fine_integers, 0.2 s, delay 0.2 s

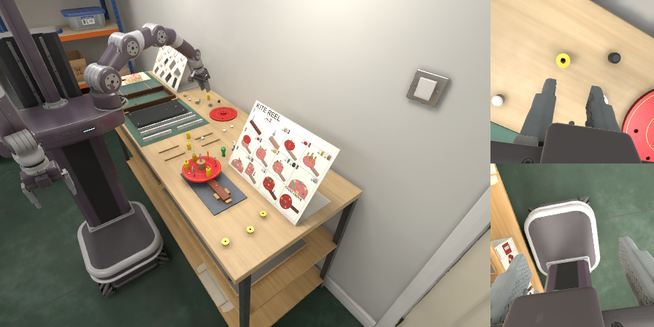R 333 -103 100, 0 0 -100, 0 -100 0, 94. L -157 741 89, -8 28 -96, 95 30 1, 34. Base. Camera 1203 45 755, -62 46 -64, 59 81 0
33310,-10349,10031,31403,2,-14,9400,-15719,74068,8893,-17059,-23359,-2636,3396,0,0,0

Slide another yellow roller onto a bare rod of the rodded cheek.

33291,-10360,10032,31394,3,-27,9400,-18329,75928,7302,-16318,-23549,-2596,3396,-3,1,0
